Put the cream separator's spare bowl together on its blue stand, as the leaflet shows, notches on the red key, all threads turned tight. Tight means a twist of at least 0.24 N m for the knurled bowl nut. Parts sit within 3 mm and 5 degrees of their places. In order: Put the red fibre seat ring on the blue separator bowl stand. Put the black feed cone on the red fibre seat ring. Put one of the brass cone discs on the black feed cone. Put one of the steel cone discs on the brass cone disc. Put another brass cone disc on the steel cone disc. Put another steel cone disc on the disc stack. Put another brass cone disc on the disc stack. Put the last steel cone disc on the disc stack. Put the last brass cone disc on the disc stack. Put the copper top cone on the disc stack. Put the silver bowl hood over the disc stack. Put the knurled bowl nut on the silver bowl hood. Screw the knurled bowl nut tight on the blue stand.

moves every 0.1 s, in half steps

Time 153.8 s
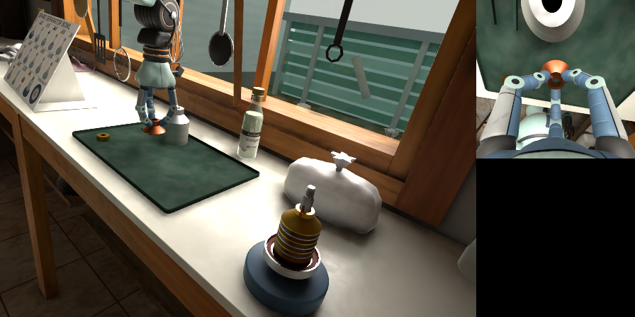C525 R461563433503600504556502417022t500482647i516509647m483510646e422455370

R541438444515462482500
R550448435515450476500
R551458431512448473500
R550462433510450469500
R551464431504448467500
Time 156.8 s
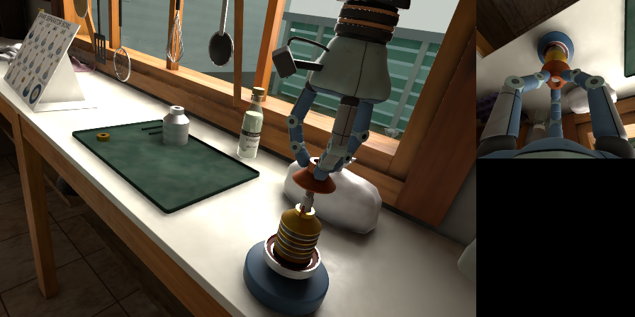C525 R536536337499600499512501599022t500481647i517509647m483510646e452464334

hold
hold
R500510500i493495497m505496498
R500522500498500499500
R500530500
R500530500497498501500
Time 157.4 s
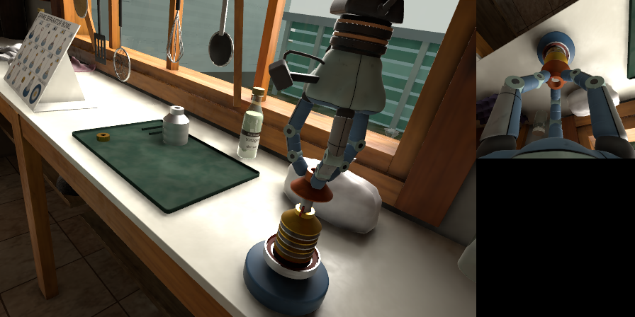C525 R536540337499600499512502599022t500481647i517509647m483510646e452465334

R500528500
R500528500500500500500
R500528500
R498526499
R500520500
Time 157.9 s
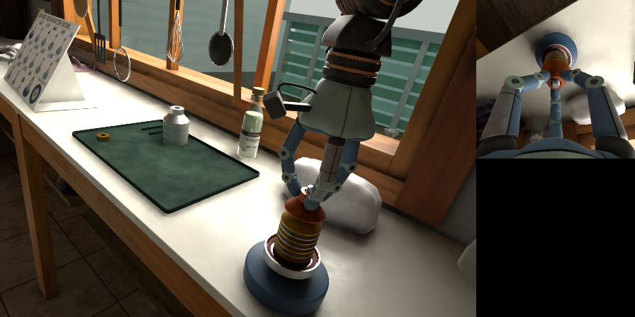C525 R536548337498600498511502599022t500481647i517509647m483509646e453466334

R500516500
R500510500
R500506500
hold
hold
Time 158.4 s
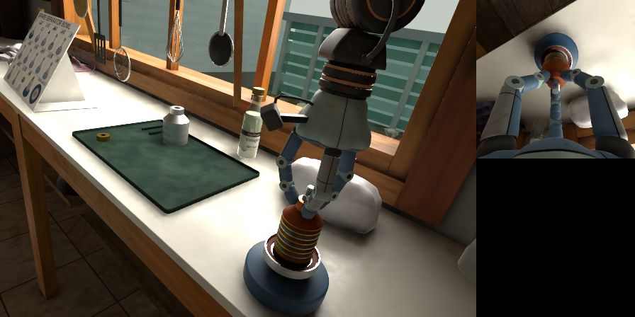C525 R536550337499600498511502599022t500481647i517509647m483509646e454467334

hold
Rt500503499i496498499m503498499
Rt500500499i499500500m501500500
Rt500498500i502501500m498501500
Rt500496500i504502500m496502500
Rt500496500m496502500
Rt500496500i503502500m498501500
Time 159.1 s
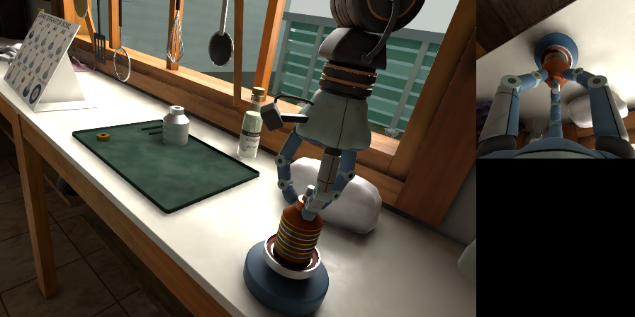C525 R536550337499600498511502599031t500477647i520511647m479512647e454466334

Rt500498500
hold
R500492500t500491500i508505500m492505500
R500476500
R499452502
R498430504501498498500
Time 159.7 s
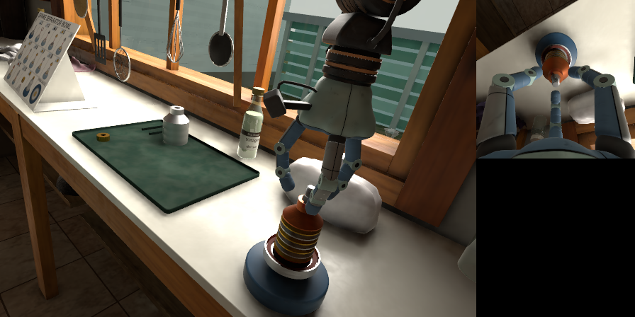C525 R536545337499600498511502599049t500467647i528516647m472516647e453465334

R488426521501496492500i501501499
R470442546502492486500
R452462572504486477500
R437478590506482468500
R427488598508480462500
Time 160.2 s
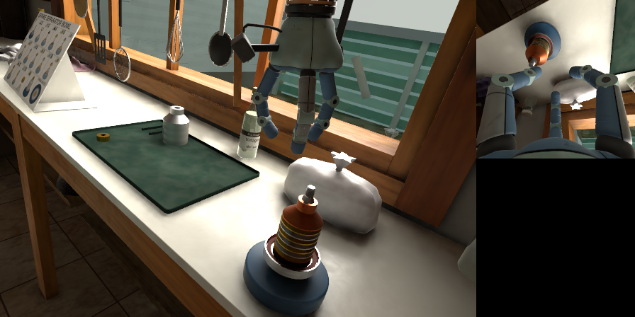C525 R527531352517599502501498600051t500466647i529517646m471517647e434451338

R425492602510478463500
R427496603511478470500
R432500601510478483500
R434502602506478492500
R434504606503478497500
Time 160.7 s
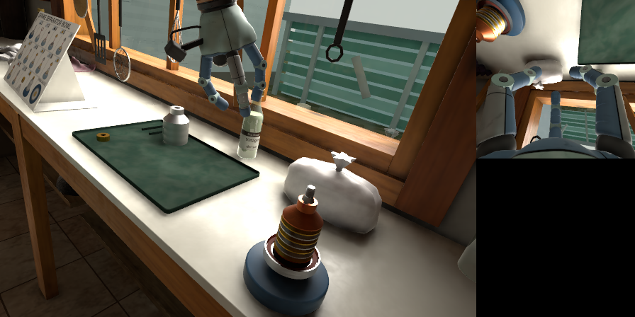C525 R508530380538591515480492598051t500466647i529517646m471517647e411442338

R434508606504478502500
R437510605503476503500
R438510606503476503500
R438512608503478503500
R439516609501478507500
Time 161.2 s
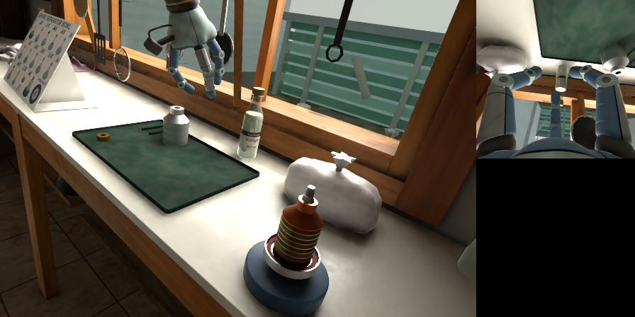C525 R490532409533591525460490591051t500466647i529517646m471517647e410442342

R441520610497478512500
R448528610491478516500
R456538610487478518500
R464546607486478516500
R469550602486480511500
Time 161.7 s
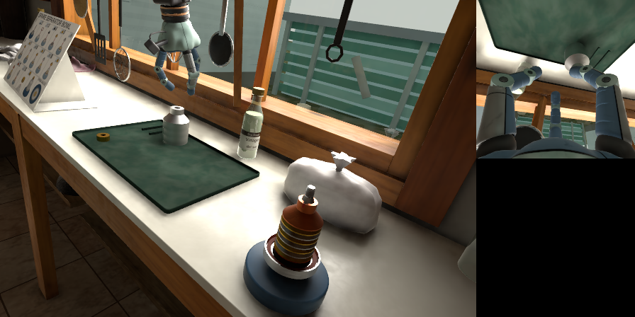C525 R476541439516597521443492582051t500466647i529517646m471517647e419450361

R474548587490486508500
R478548567496492505500
R486542544499496502500
R493532521499498502500
R498522508
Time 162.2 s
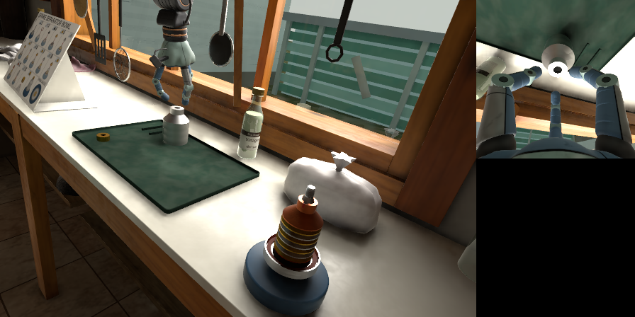C525 R470552455511598516437494578051t500466647i529517646m471517647e424460376

R500512504
R499504502
R500502500
hold
hold
hold
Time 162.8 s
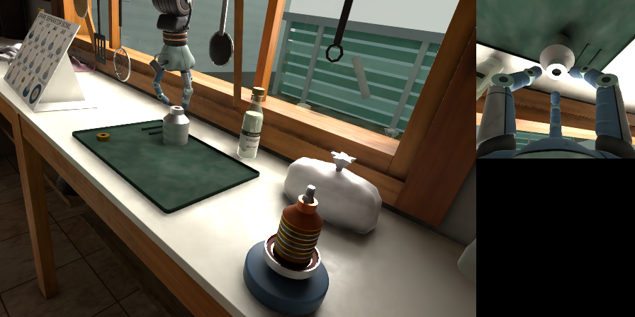C525 R470555456510598516437494578051t500466647i529517646m471517647e424461377

hold
R498514499501498498500
R498528499
R498532499501500498500
R500528500
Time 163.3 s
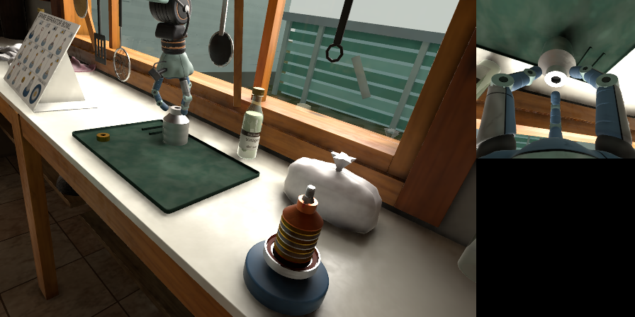C525 R470560456511598517437494577051t500466647i529517646m471517647e425461378

R500518500
hold
hold
Rt500506500i496498500m504498500
hold
Rt500506500i496498500m504498500
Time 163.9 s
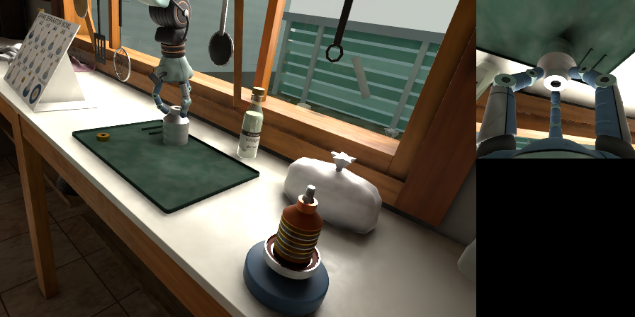C525 R470561456511598516437494577044t500471647i527516646m474515647e425462378

Rt500506500i496498500m504497500
Rt500506500i496498500m504497500
Rt500503500i496498500m504497500
Rt500500499i501500500m505498500
Rt500504499i498498499m503499499
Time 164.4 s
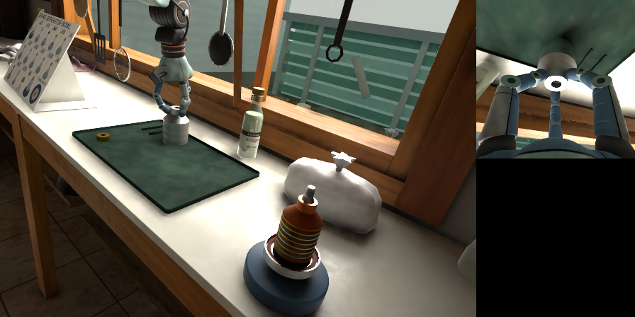C525 R470561456511598517437494577036t500475647i524514647m478512647e425462378

Rt500508497i493495497m507496497
Rt500511497i489493496m509495496
hold
R500498500t500509497m509495496
R500498500m509494496
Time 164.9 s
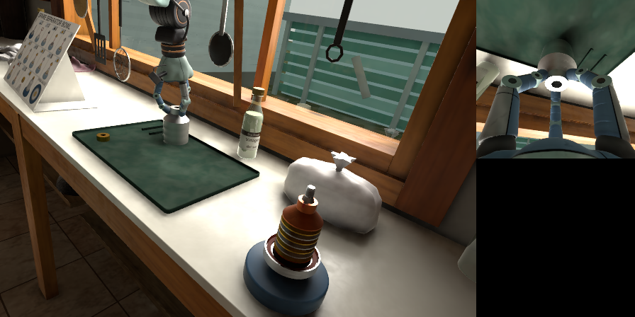C525 R470561456511598516437494577033t500478647i523514646m479512647e425462378

R500494500
R498488499
R498484499
R500484500
R500482500
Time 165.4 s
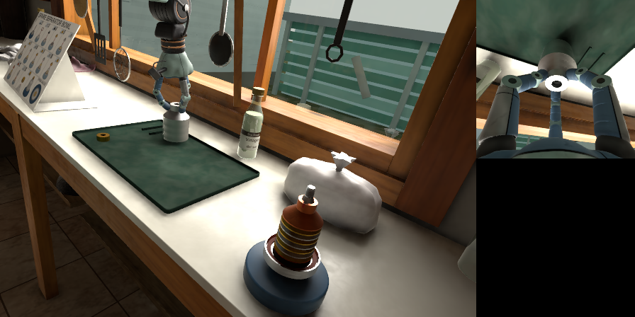C525 R470558456511598516437494577033t500478647i523514646m479512647e425461377

R500484500t500509496i489492495m510493495
R500490500t500510495i488491494m512493494
Rt500512495i486491494m513492494
hold
Rm512492494
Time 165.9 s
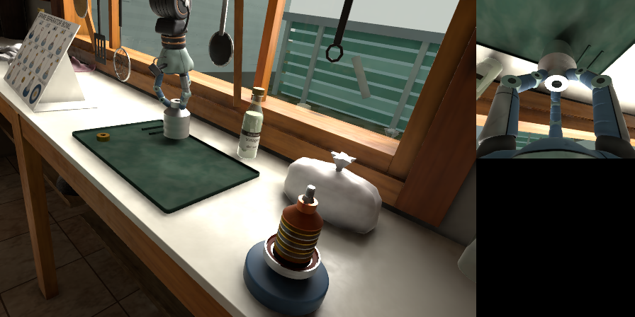C525 R470556456511598516437494577032t500478647i523514646m480512646e424461377

R501496498
R502482495
R504466486502502501500
R511446466503506499500
R520432441503510497500
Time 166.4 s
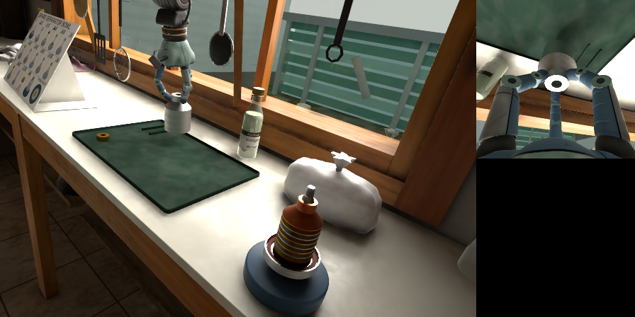C525 R472549452512598517438494578032t500478647i522514646m480512646e423457372

R528426420505518498500
R537428405508526497500
R545436397508528497500
R550444395506528496500
R555450393503530497500
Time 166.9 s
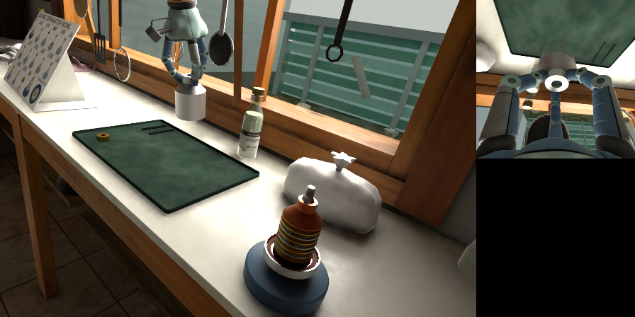C525 R482532427519596521457489590032t500478647i522514646m480512646e416446352

R560456393501530498500
R562460394498528499500
R563462395497528501500
R566462394497530501500
R566464394498530499500
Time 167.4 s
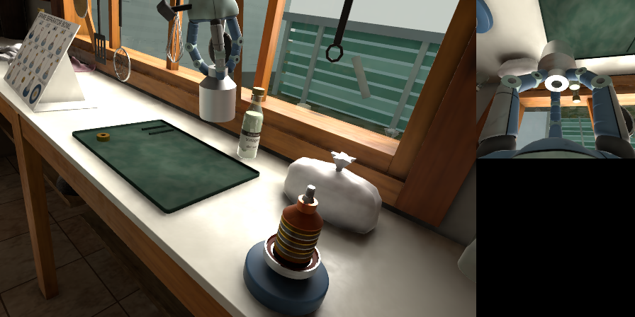C525 R499520397524596515483489598032t500478647i522514646m480512646e413443342

R568468395498530499500
R569472393497530501500
R569476393497528503500
R569478391496530505500
R569484393494530508500t500511495i487490493
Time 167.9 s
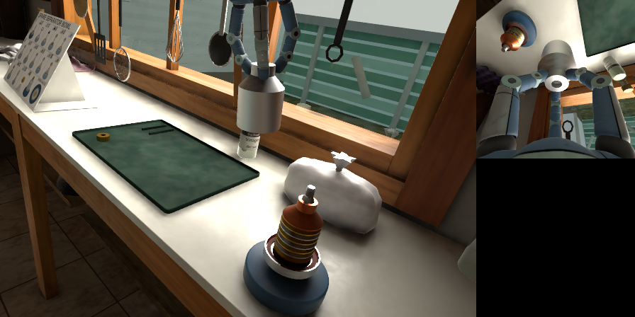C525 R518513367525597507511490599032t500478647i522514646m480512646e420445338

R569486391495528511500
R568490395497526512500
R560496402498524510500
R546512422498516505500
R531528446498510504500
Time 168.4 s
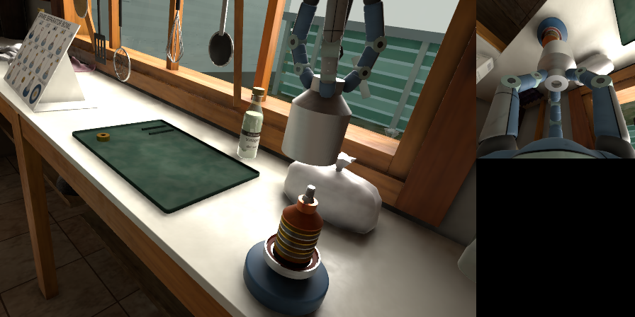C525 R534512340516599500533494594032t500477647i522513646m480511646e438454334

R516532474
R506530492
R500518500498500499500
R497508501
R500502500
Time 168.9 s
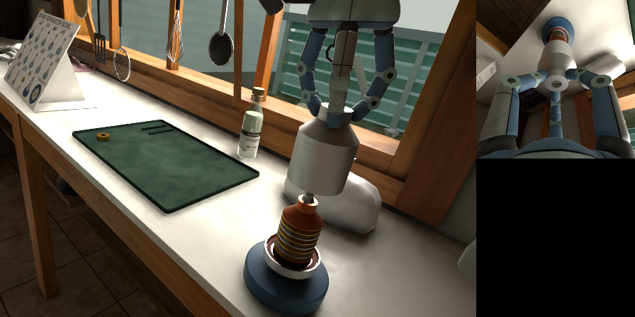C525 R536518337515599499536495593032t500477647i522513646m480511646e441455333

hold
R500500500
hold
hold
R498512499
R498530499
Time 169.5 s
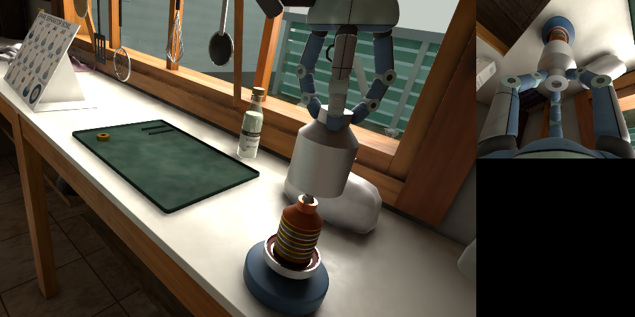C525 R536520337515599499536495593032t500477647i522513646m480511646e441455333

R499552502
R499568502
R498574499
R498570499
R498556499
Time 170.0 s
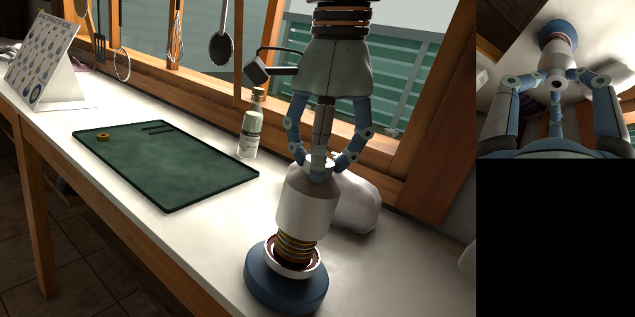C525 R536538337515599499536495593032t500477647i522513646m480511646e443457334

R498542499
R498534499
R500530500
R499524502
R499516502
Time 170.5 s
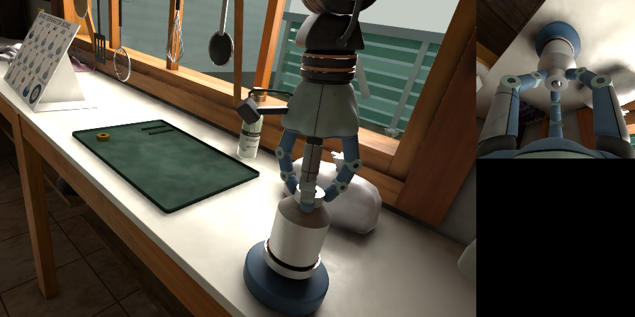C525 R536548337515599499536495593032t500477647i522513646m480511646e445459334

R500508500
R500504500
R500502500
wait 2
Rt500509497i490493496m509495496
Rt500503499i497497499m503498499
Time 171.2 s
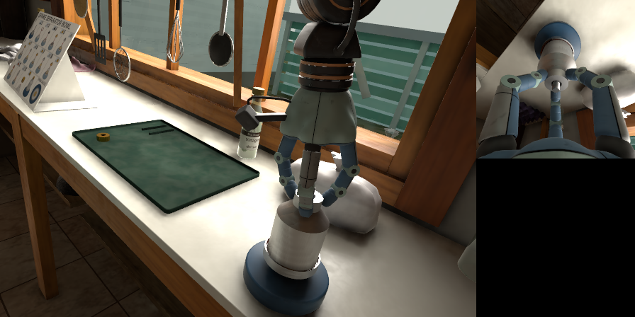C525 R536549337515599499536495593032t500477647i523513646m479511646e446459334

Rt500499500i501501500m499500500
Rt500497500i503502500m497501500
Rt500496500i504502500m496502500
hold
Rt500496500i500500499m498502500
Ri499499500
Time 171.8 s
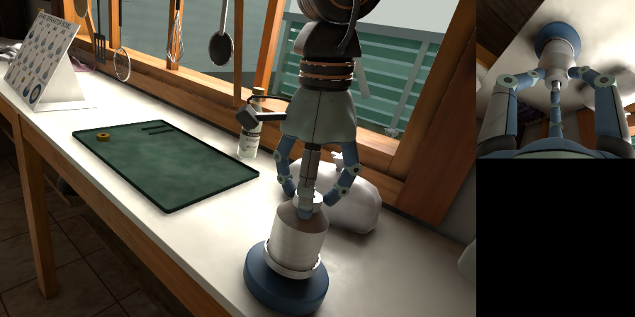C525 R536549337515599499536495593042t500472647i527515646m475514646e446459334

R500498500i500500501m498502500
R500484500t500499500i501500501
R500466500i499500500m500501500
R494442504i499500500
R484426515501498498500
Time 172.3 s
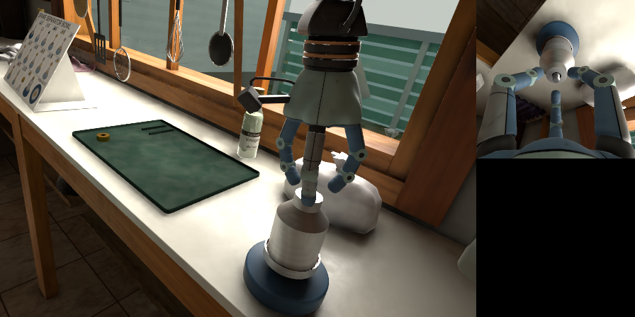C525 R536542337515599499536495593045t500470647i526515647m474516646e443457334

R458436538501492492500
R432460561502488486500
R414484577503484479500
R407500583504482477500
R405510582507482479500
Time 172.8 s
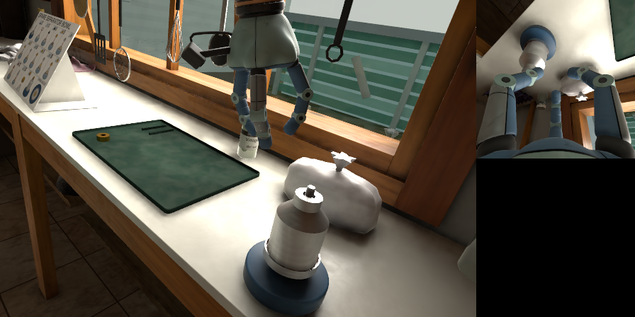C525 R518533354530595504523489597044t500469647i526515647m474516646e419444336

R407514583510480483500
R407516583509480489500
R407518583506480496500
R409520584504480502500
R411522585505478504500
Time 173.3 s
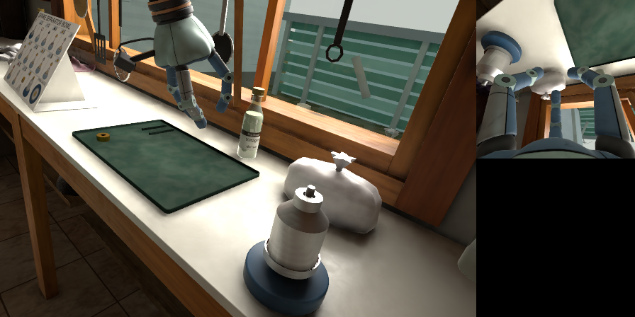C525 R492537377537591516503481598044t500469647i526515647m474516646e401439333

R410524586504478506500
R411526585504480506500
R412528583505480504500
R412532583505480504500
R409536584504480506500
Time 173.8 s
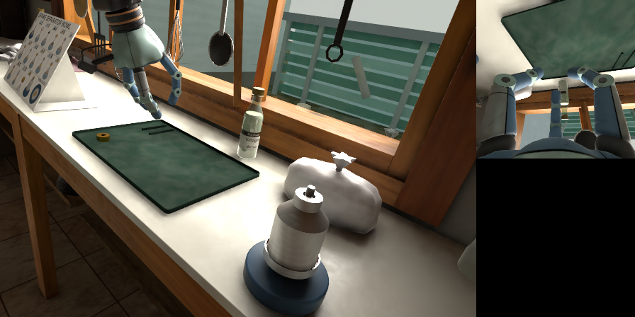C525 R467545400531592525485478596044t500469647i526515647m474516646e399439332

R412536583503480508500
R413538584496478514500
R414540586487478518500
R416542587477480520500
R414546586470482522500t500501500
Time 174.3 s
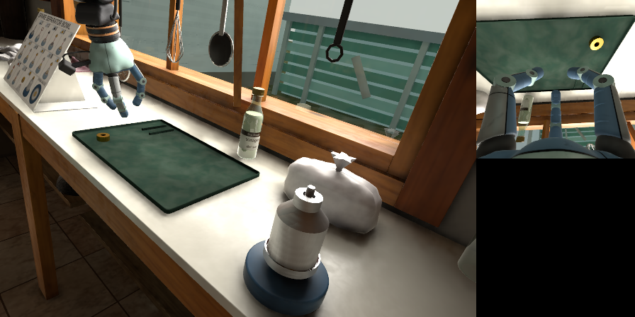C525 R443555422515597521469484594044t500469647i526515647m474516646e406442347

R422550579471484520500
R430556571472486518500
R447560553479490512500
R464560536488494508500
R481546518
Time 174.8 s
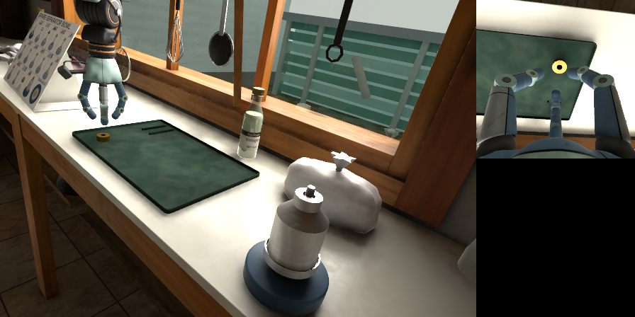C525 R426570438501600500460500592044t500470647i526515647m474516646e410453373

R493532506
R500518500
R500510500
hold
hold
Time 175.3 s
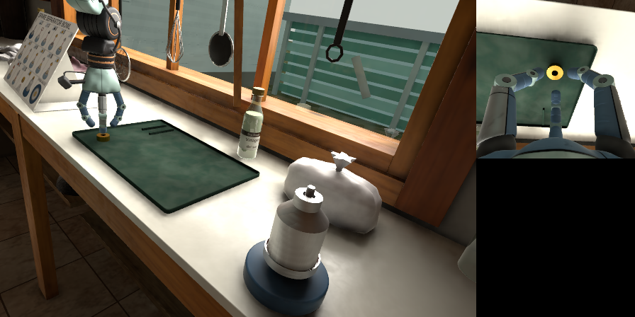C525 R424575439500600500460500592044t500470647i526515647m474516646e411455377

hold
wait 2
R501516498500498500500
R501530498
R503534499
R502528501
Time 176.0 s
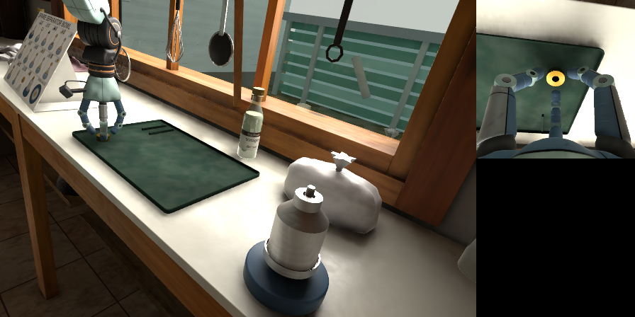C525 R425581439500600500459500591044t500470647i526515647m474516646e412457379

R500516500
R500504500
hold
Rt500506500i495497500m503497501
hold
Rt500506500i495497500m504497500
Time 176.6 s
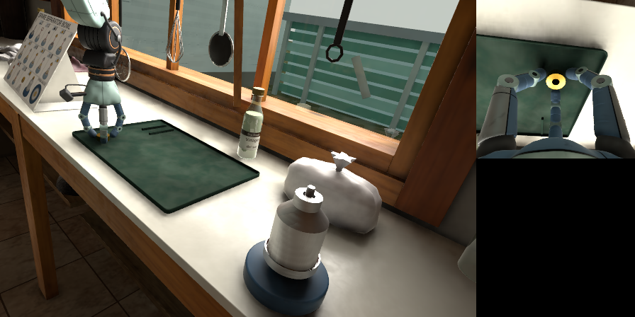C525 R425582439500600500459500591037t500475647i522513647m476514647e413458380

Rt500506500i495497500m505497500
Rt500506500i495497500m505497500
Rt500501500i498498500m505497500
Rt500502499i498498499m502499499
Rt500506497i493495496m506497497
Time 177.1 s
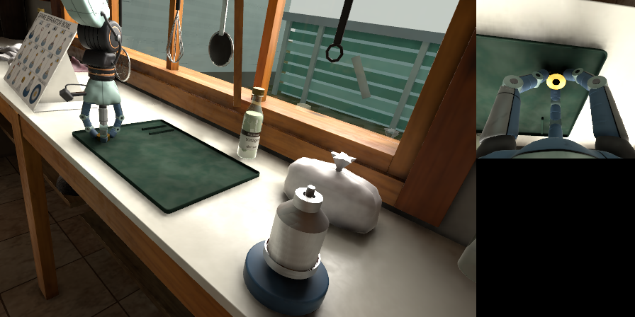C525 R425582439500600500459500591028t500478647i520512648m480511647e413458380

Rt500510496i489494495m509495495
Rt500508497i491495496m507496497
hold
hold
R500496500
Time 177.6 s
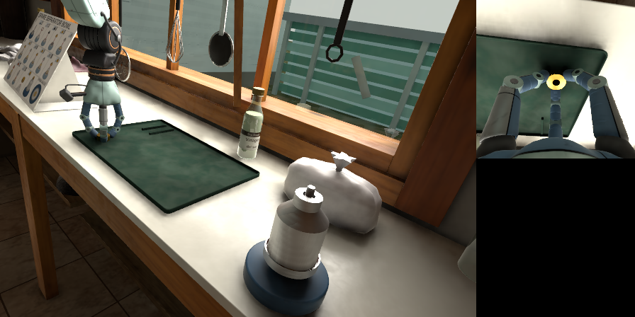C525 R425582439500600500459500591027t500480647i519512647m481511647e413458380

R500492500
R500488500
R500480500
R500476500
R500476500
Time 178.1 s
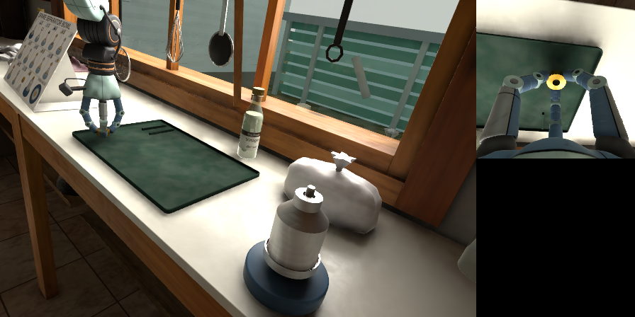C525 R425578439500600500459500591027t500480647i519512647m481511647e412456378

R500478500i491493496m508495496
R500488500t500508497i490493495m509494496
R500496500t500509497i489493495m510494496
hold
hold
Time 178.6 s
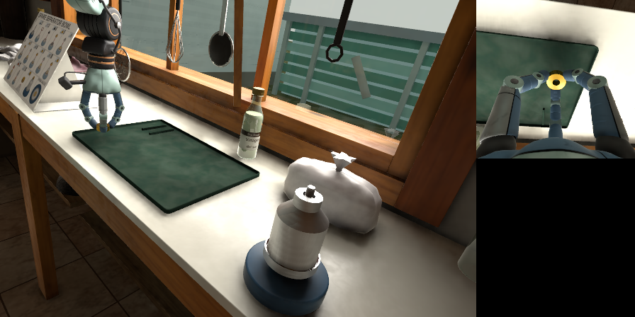C525 R425575439500600500459500591026t500480647i519511647m481511647e411455376

R501484498
R508464493503498499500
R523446478508496497500
R541436457514492493500
R563436439522484486500
